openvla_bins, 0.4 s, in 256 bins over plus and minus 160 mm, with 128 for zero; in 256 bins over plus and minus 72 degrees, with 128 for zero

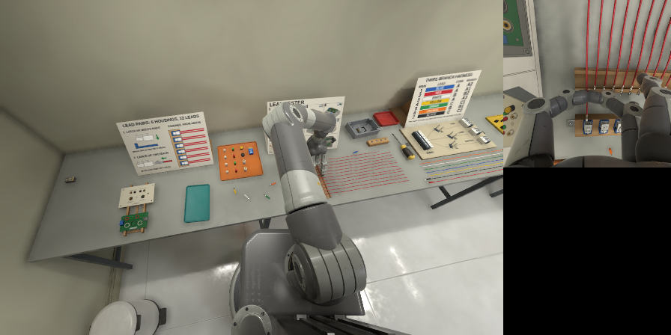R 337 -42 1146, 3 59 81, 19 79 -58, 0, tips 0 -9 158, 30 95 176, 0 8 161, -30 95 176. Base. Camera 985, 0 -53 -85

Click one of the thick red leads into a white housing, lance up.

121 129 128 128 128 128 0 128 128 128 128 128 128 128 128 128 128 128 128 128 128 128
